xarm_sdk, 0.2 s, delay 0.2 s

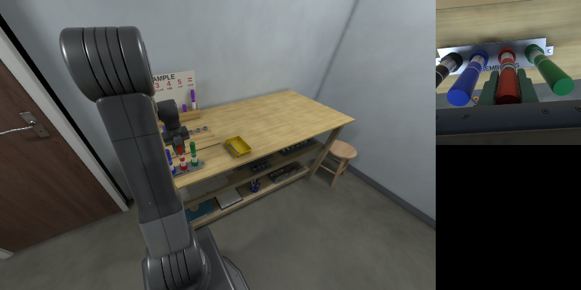R 487 -134 952, 0 -5 -100, -2 -100 5, 26. Base. Camera -93 -39 1471, 68 -35 -65, -46 -89 0
arm.set_servo_cartesian([487.4, -133.5, 952.0, 177.2, 0.0, -1.1])
arm.set_gripper_position(201)
base.move(0.0, 0.0, 0.0)

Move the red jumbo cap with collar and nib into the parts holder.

arm.set_servo_cartesian([487.3, -134.2, 954.0, 180.2, 0.0, -1.3])
arm.set_gripper_position(6)
base.move(0.0, -0.2, 0.0)
